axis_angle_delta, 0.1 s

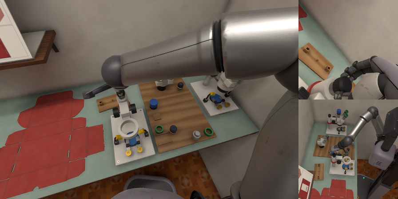R 414 139 223, -1 0 -100, 93 36 -1, 22, tips 11 22 104, 20 57 105, 5 58 105, -8 36 47. Base. Camera 124 6 589, 59 5 -81, 8 -100 0

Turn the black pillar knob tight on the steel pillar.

position: 0.0 0.1 0.1; rotation: 0.00 -0.01 -1.00 35.6; gripper: 0.7; thumb: 0.4 1.7 -0.5; index: -0.1 -0.7 -0.2; middle: 0.0 -0.7 -0.2; ring: 0.0 0.0 0.0
base: 0.0 0.0 0.0
